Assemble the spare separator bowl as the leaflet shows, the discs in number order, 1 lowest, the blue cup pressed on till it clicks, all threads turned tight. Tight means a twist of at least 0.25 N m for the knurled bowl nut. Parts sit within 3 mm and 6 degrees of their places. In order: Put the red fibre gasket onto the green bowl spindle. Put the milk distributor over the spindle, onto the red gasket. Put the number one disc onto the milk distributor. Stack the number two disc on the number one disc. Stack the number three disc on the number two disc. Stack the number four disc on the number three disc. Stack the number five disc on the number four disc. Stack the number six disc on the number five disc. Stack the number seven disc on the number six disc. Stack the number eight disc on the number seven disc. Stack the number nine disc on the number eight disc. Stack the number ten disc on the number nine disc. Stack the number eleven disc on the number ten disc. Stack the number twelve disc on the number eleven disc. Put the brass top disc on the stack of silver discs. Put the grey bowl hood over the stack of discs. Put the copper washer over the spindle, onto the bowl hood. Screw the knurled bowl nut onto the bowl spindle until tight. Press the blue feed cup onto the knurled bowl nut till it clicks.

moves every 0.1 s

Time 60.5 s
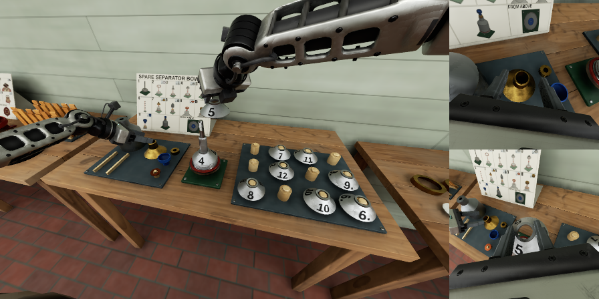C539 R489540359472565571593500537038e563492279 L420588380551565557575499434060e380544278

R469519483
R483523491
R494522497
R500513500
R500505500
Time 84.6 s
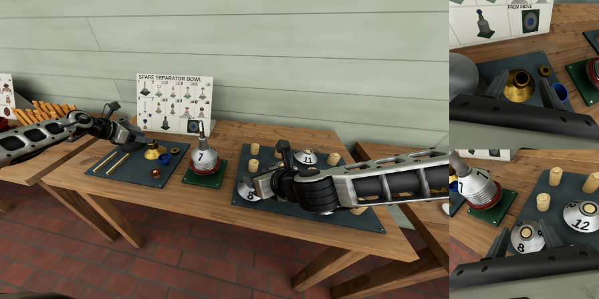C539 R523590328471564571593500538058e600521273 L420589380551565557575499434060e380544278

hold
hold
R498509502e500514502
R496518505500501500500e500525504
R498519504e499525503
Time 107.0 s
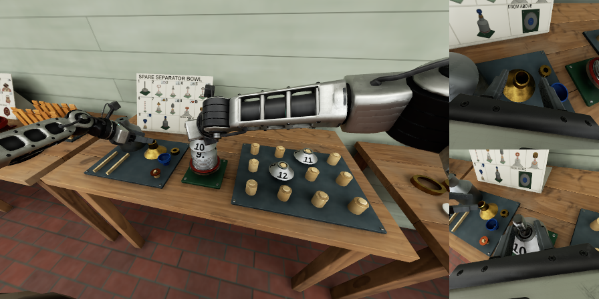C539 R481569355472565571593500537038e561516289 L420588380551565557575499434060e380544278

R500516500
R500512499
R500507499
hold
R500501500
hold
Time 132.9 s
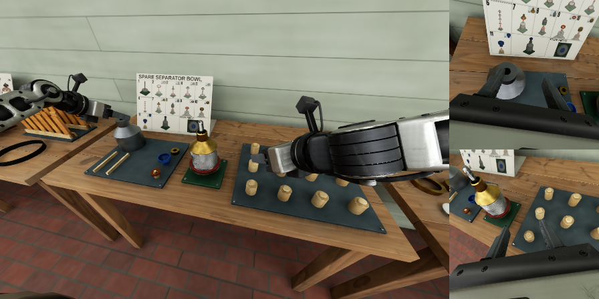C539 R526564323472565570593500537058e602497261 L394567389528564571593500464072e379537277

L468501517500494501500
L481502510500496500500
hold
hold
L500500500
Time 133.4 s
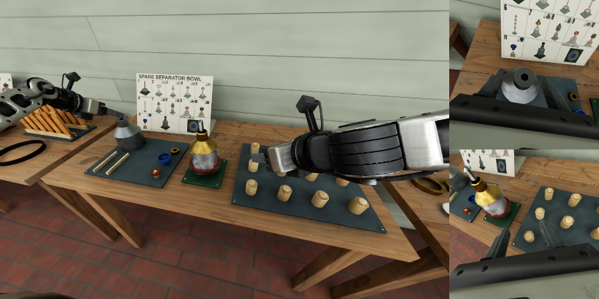C539 R526563323472565570593500537058e602497261 L388568393524564573595500468072e381539282

hold
hold
L503508504
L505515509
L506520511
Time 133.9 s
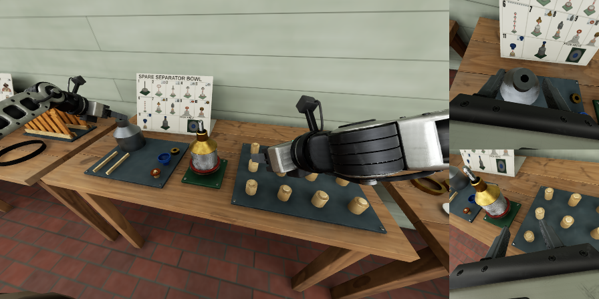C539 R526564323472565570593500537058e602497261 L389572396524564573595500469072e382540283

L504519509
L503516506
L501513503
L500507501
L500502500
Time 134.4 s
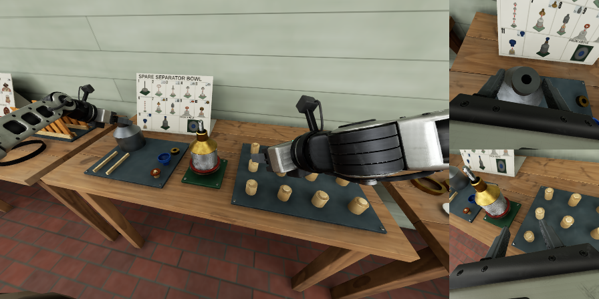C539 R526564323472565570593500537058e602497261 L390579398524564573595500469072e385543286

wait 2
L500500500500500501460
L500500500500500501460
L500500500500500500460
L499500500500500500490
L500498500500500500490
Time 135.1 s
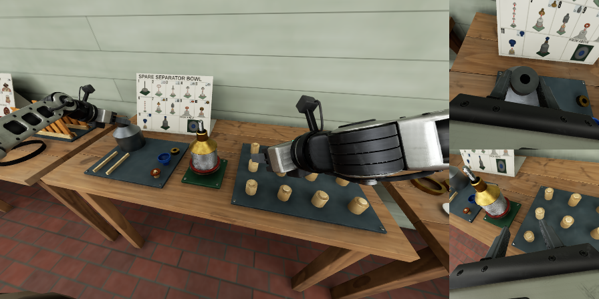C539 R526564323472565570593500537058e602497261 L390579398524565573595501468048e385543286

L501487499500501500490
L506474498500503499500
L519464492501505499500
L533463485501506500500
L541464481501507500500
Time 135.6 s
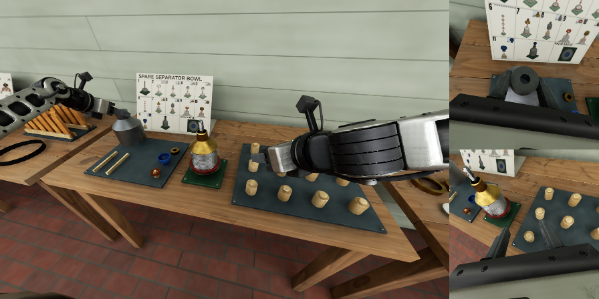C539 R526564323472565570593500537058e602497261 L398567394528565571593501463048e383539283

L544466480501507499500
L545467480500507499500
L545467480500507500500
L545467480501507500500
L545467480501507499500
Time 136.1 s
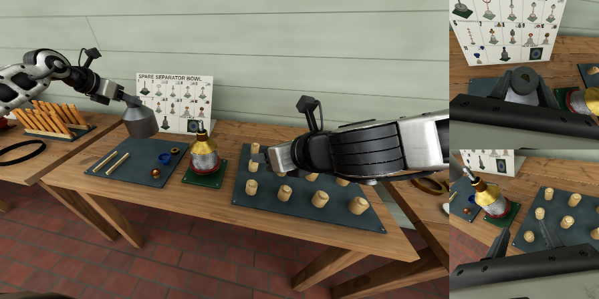C539 R526564323472565570593500537058e602497261 L421550383537565566587501451048e381535281

L545467481500507499500
L545467481500507500500
L545468480501507500500
L545468480501507499500
L545468480500507499500
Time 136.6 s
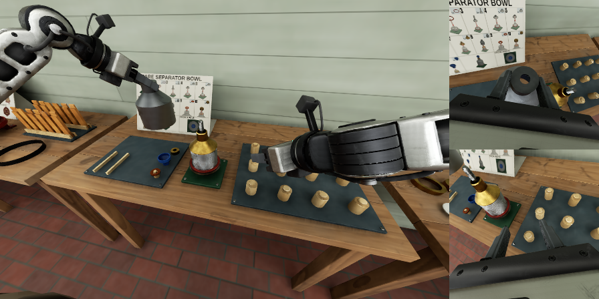C539 R526564323472565570593500537058e602497261 L445533372545565561580500441048e385534287

L545469480500507500500
L546473479501507500500
L548478477501507499500e517490518
L549487477501506499500
L547496478500506500500
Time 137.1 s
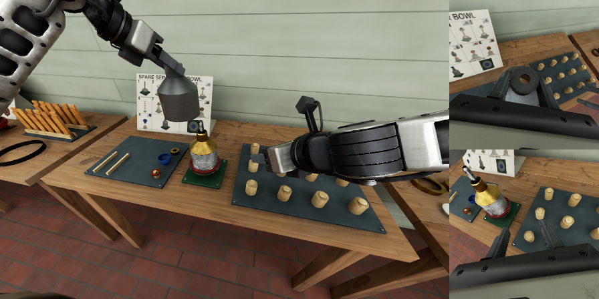C539 R526564323472565570593500537058e602498261 L470521360553564556573500431048e394530298

L538502482500505500500
L527501488500504499500
L513500493
hold
hold
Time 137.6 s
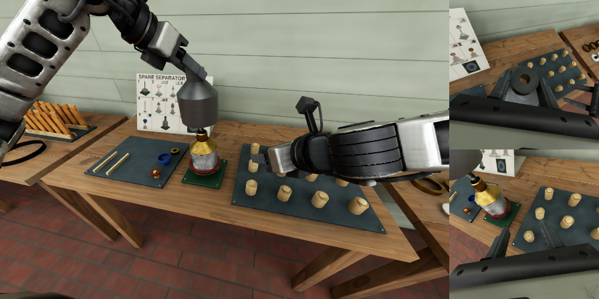C539 R526564323472565570593500537058e602498261 L483522354556565552568500427048e399530303

L500499500
L500501500
L500511499500500501500
L499524499
L499537499
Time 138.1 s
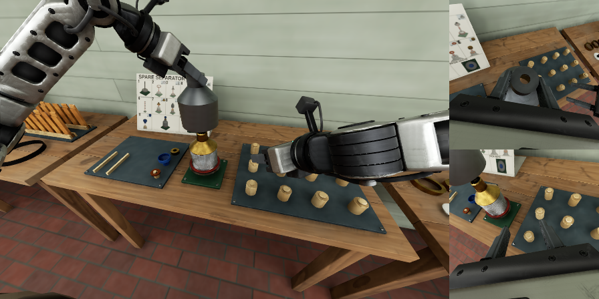C539 R526564323472565570593500537058e602498261 L483527355555565552569500427048e398532301

L499545499
L499548499
L500547500500500501500
L500538499
L500528499
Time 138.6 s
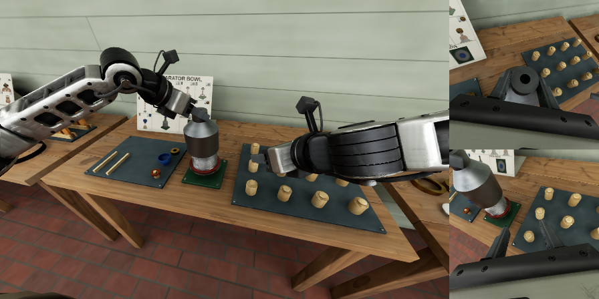C539 R526564323472565570593500537058e602498261 L483552355555565552568501427048e392541295

L499520499
L499517499
L500518499e495501495
L500521499e496504495
L499518500e499505497
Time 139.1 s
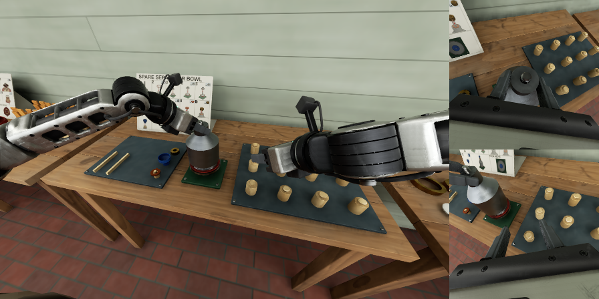C539 R526564323472565570593500537058e602498261 L483563354555565552568501427048e390544293

L499513499e498504497
L500506499e498501498
hold
hold
hold
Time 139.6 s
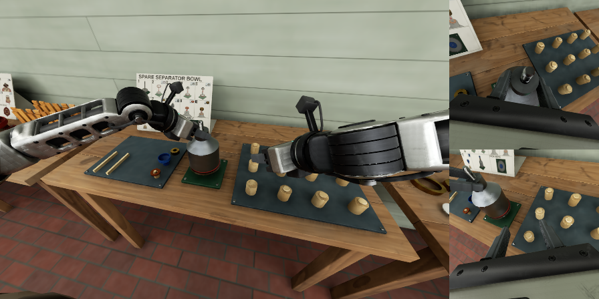C539 R526564323472565570593500537058e602497261 L483567354555565552568501427048e390544292

L500501500500500500524
hold
hold
hold
L496497497
L490491491
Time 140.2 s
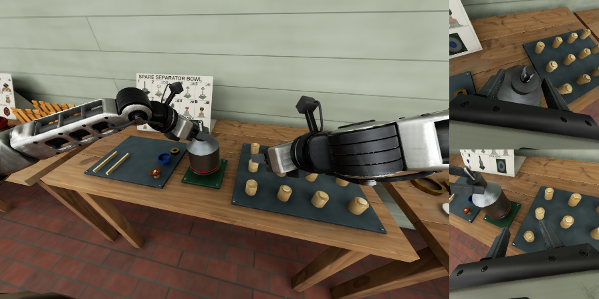C539 R526564323472565570593500537058e602497261 L482566354555565552568501427072e389544292

L482488485499500501500
L475489482497500503500
L471497485494500506500
L472510491491500509500
L473520497489500511500
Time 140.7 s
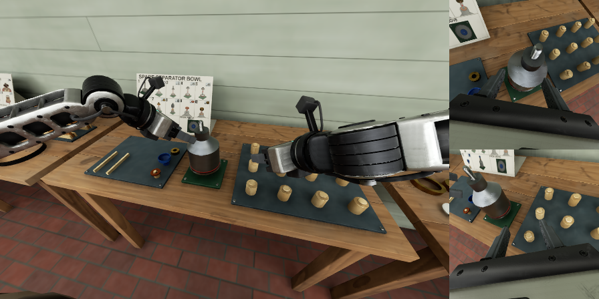C539 R526564323472565570593500537058e602498261 L469564347549573547569501427072e382539284

L473524499487500512500
L472525499487500513500
L472525499488500513500
L473525499488500513500
L472524499488500513500
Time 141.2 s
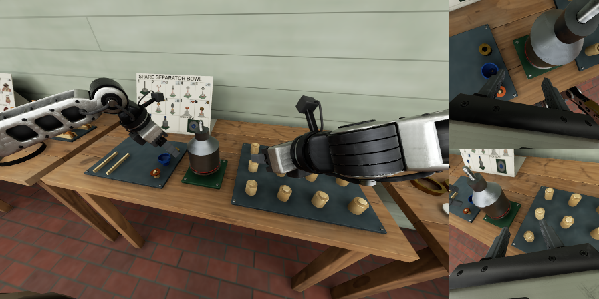C539 R526564323472565570593500537058e602497261 L454578347530591528568500427072e384540285

L472523499488500513500
L472523499488500513500
L473522499488500512500
L474521499489500512500
L478518499491500510500
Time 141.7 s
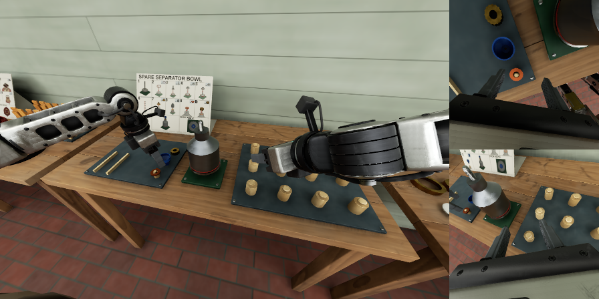C539 R526564323472565570593500537058e602497261 L439590346507599507568500427072e387542289

L484512499493500507500
L490507499496500505500
L496503500
hold
hold
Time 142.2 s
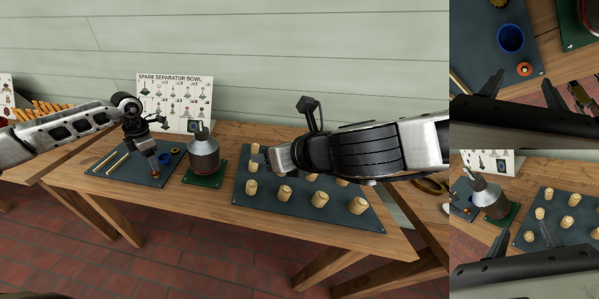C539 R526564323472565570593500537058e602497261 L435594346499600500568501427072e388543291

L501508501500500500482
L501516501
L500519500
L500518500
L500516500
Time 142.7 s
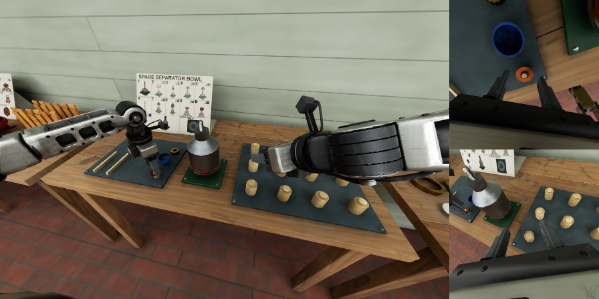C539 R526564323472565570593500537058e602497261 L435601346499600500568501427054e389545291

L501512500
L500507500
hold
hold
hold
L500499500499500500460
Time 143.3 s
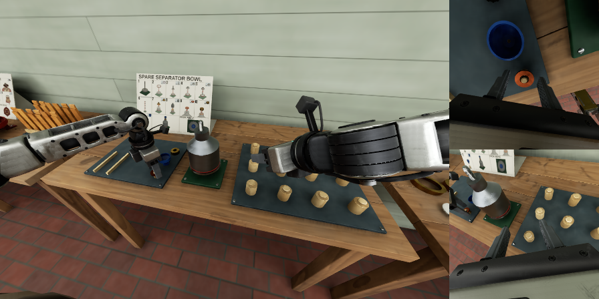C539 R526564323472565570593500537058e602497261 L435604346499600500568501427054e389546291

L500499500499500500460
L500500500500500500460
L500500500501500500490
L500494500500500500490
L501484500500500500490
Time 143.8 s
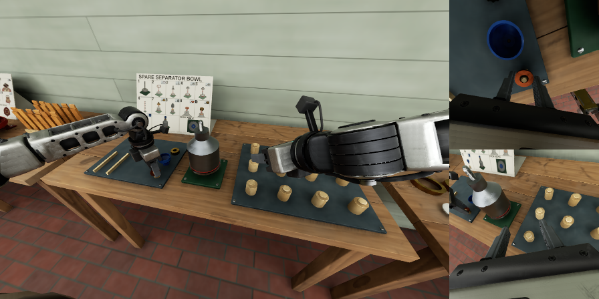C539 R526564323472565570593500537058e602497261 L435603346499600500568500427035e389546291

L507472502
L516464503e507489511
L525461504
L530460505
L532460506
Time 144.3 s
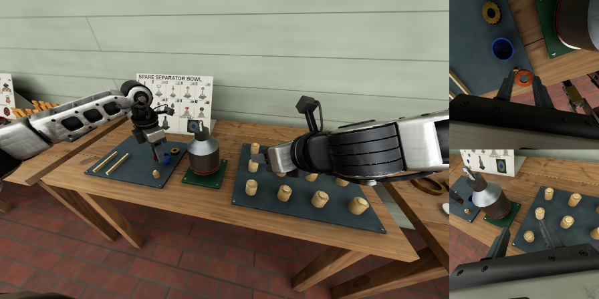C539 R526564323472565570593500537058e602497261 L443587347499600500568500427035e394541297

L532460505
L531460505e524481521
L531460505e522469519
L532460505e524462516
L532460506e524461512
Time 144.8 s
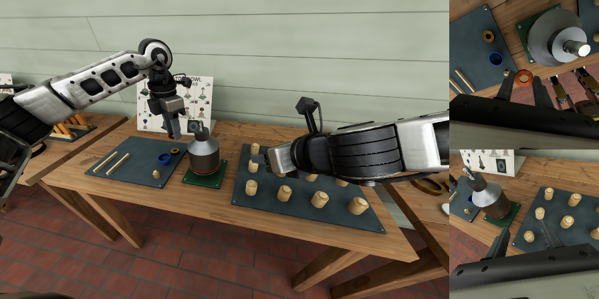C539 R526564323472565570593500537058e602498261 L462563350499600500568500427035e407529308

L534466506e529460511
L538476507e530466508
L536486506e530478508
L528496505
L517502503
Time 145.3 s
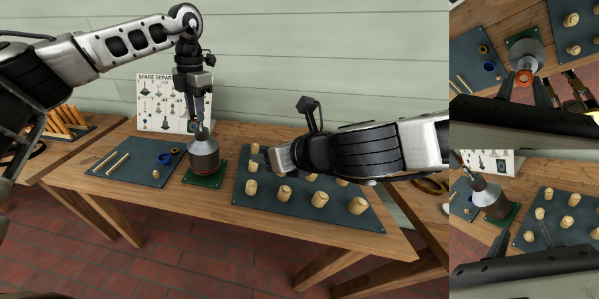C539 R526564323472565570593500537058e602497261 L480552353499600500568500427035e423514313

L507502502
hold
hold
hold
L499503499
L499507499501500500500
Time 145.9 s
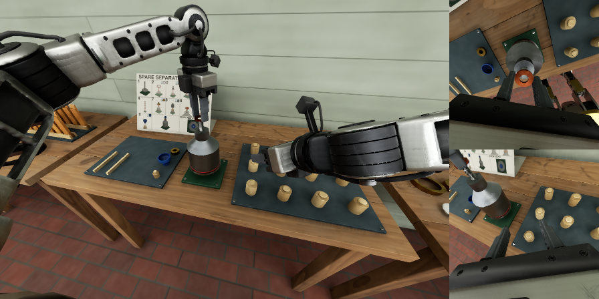C539 R526564323472565570593500537058e602497261 L481553353500600500568500427035e424515313

L500509500
L500510500
L500514500
L500517500
L500515500
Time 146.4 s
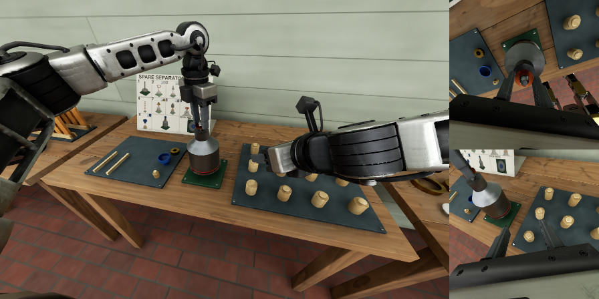C539 R526564323472565570593500537058e602497261 L481560353499600501568501427035e423518314

L500511500
hold
L500502499
hold
L500501500
L500501500500500500520
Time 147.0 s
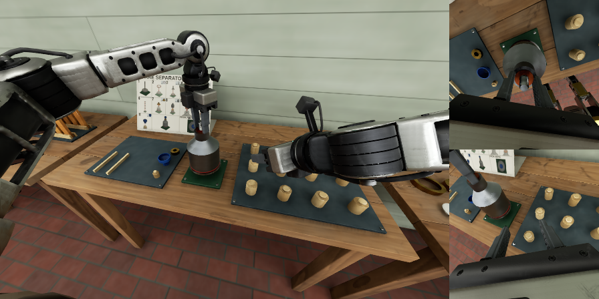C539 R526564323472565570593500537058e602497261 L481562353500600501568501427035e422519314

hold
hold
hold
L500498500
L500487500
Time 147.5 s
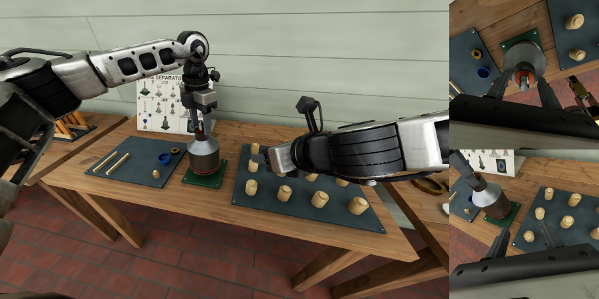C539 R526564323472565570593500537058e602497261 L481562353500600501568501427055e422519314

L498475502500499500500
L486471510500496500500
L473474519500492500500
L462487526499489500500
L458503530500487500500
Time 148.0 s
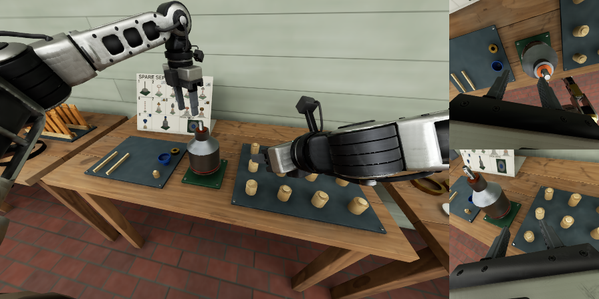C539 R526564323472565570593500537058e602497261 L469551362500600500577500436055e421514312

L461522528500486500500
L467536523500486500500
L474545518500487501500
L478549515500487501500
L480551514501487500500
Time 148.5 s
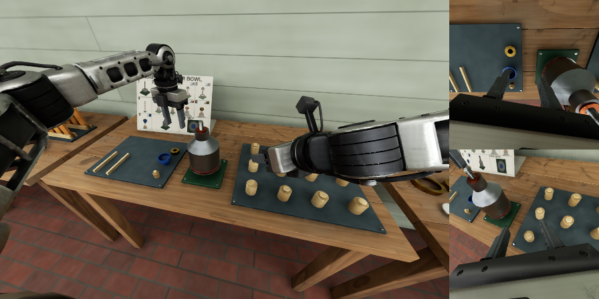C539 R526564323472565570593500537058e602497261 L455569373499600499590500455055e417523312

L480551514501487500500
L481549514500488500500
L483546513500489500500
L486537510501491500500
L490526507501494500500
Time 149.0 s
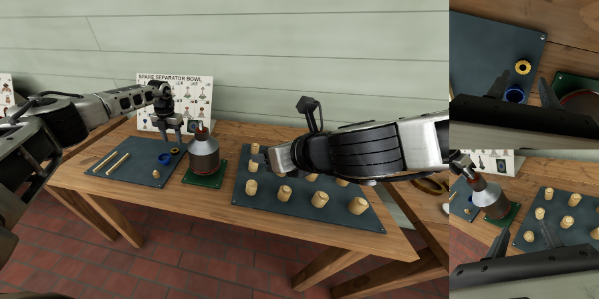C539 R526564323472565570593500537058e602497261 L445596380500600500597500477055e418534313

L495513504500497500500
L499504501500499500500
hold
hold
hold
hold
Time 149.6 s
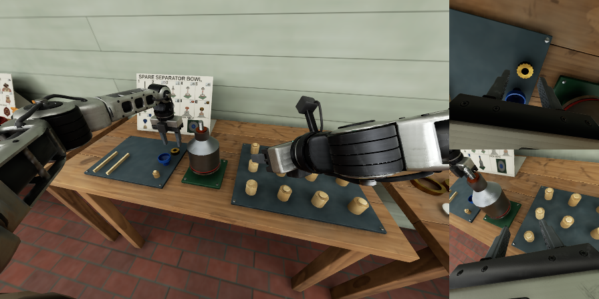C539 R526564323472565570593500537058e602497261 L444598381500600500598500478055e418536313

L500508500
L501516500
L501520500
L501518500
L501515500
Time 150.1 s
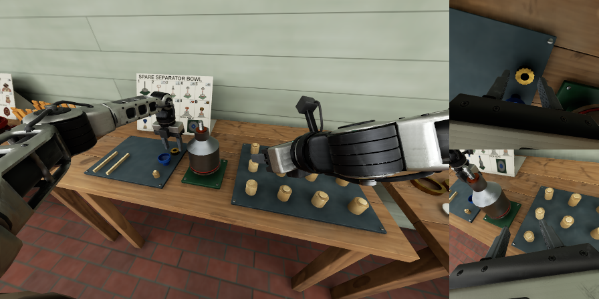C539 R526564323472565570593500537058e602497261 L444604380500600500598500478055e420539314

L501512500
L500507500
hold
hold
hold
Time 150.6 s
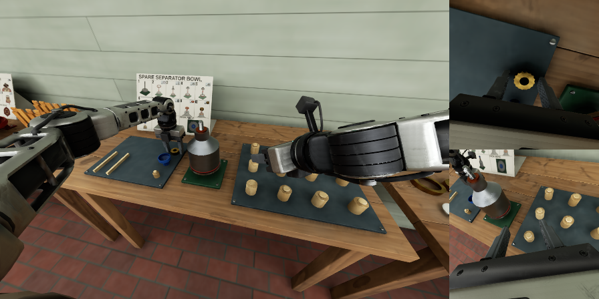C539 R526564323472565570593500537058e602497261 L444608381500600500598500478055e420541314

L500499500500500500460
L500499500500500500460
L500500500500500500463
hold
L500493500
L501482500
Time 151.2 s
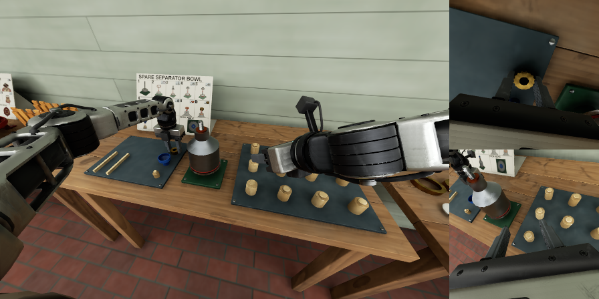C539 R526564323472565570593500537058e602497261 L444607380500600500598500478037e420540313

L506469496500499500500
L514458490
L519453486500499500500e490476498
L522452485e494475497
L522453484499499500500
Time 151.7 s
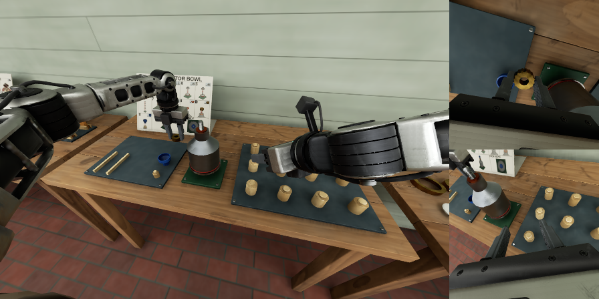C539 R526564323472565570593500537058e602497261 L453583374500600500598500480037e416530312

L522453484499499500500
L523452485500499500500
L523452484500499500500
L523453483
L525455483500499500500
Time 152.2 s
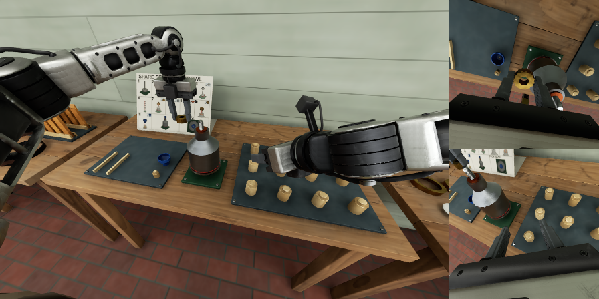C539 R526564323472565570593500537058e602497261 L465558365500600500598500482037e418519312

L530465480
L535479475500499500500
L534493476499499500500
L526501481
L516504489
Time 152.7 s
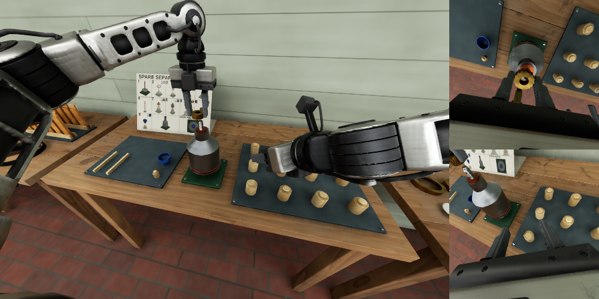C539 R526564323472565570593500537058e602497261 L480551355499600500599501483037e424514313

R500500500 L507503495
hold
hold
hold
L499503501
L499507501501500500500
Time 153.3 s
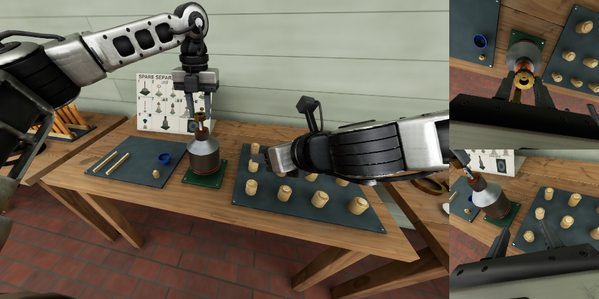C539 R526564323472565570593500537058e602497261 L481552353500600500599500483037e424514313

L499511500
L499513500
L499514500
L500512500
L500507500
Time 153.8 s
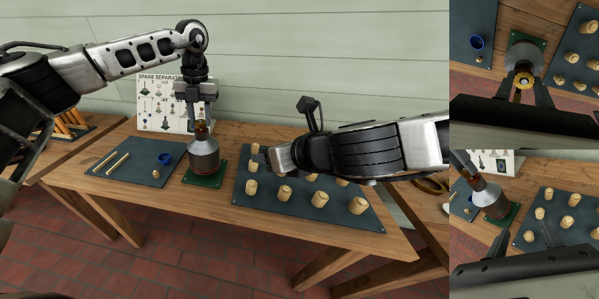C539 R526564323472565570593500537058e602497261 L481558353500600500599500483037e423517314

hold
hold
L499502501500513500500
L499502501500529500500
L499502501500543500500
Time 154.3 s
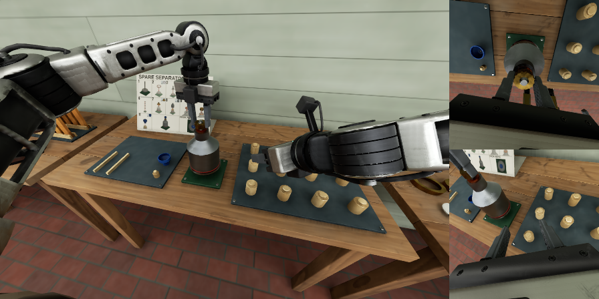C539 R526564323472565570593500537058e602497261 L481558354500600501590500457037e423518314

L499502501499551500500e500500500
L499502501499555500500
L499502501500556500500
L499502501500556500500
L499502501499557500500
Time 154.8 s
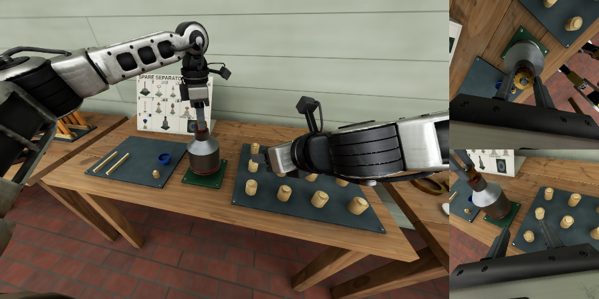C539 R526564323472565570593500537058e602498261 L481559353500600501511501401037e423519314

L499501502500557501500
L499501502500556501500
L498501502499556501500
L498501502499556500500
L499501502500556501500
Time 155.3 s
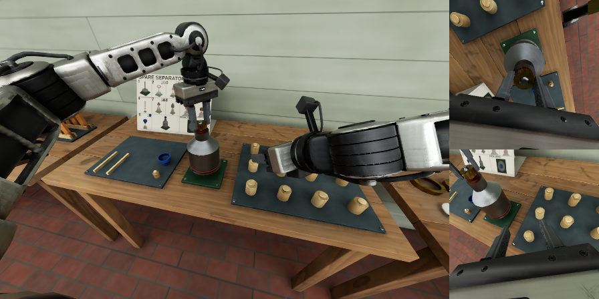C539 R526564323472565570593500537058e602498261 L481559353500600500420501440037e423521314

L499501502500556501500
L499501503500557501500e501498500
L499501503500557501500
L499501503500556501500
L499500503500554501500
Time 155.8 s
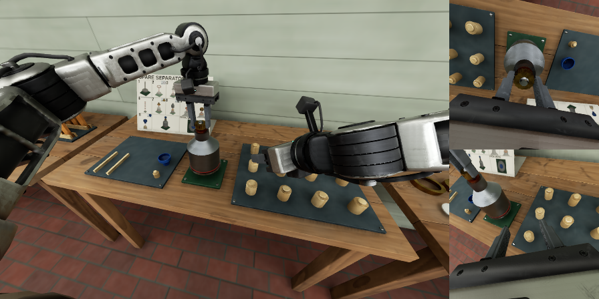C539 R526564323472565571593500537058e602498261 L481559353500600500407500538037e423521314

L499500503500547501500
L499500503500537501500
L499500503501521500500
L499500503501508500500
hold
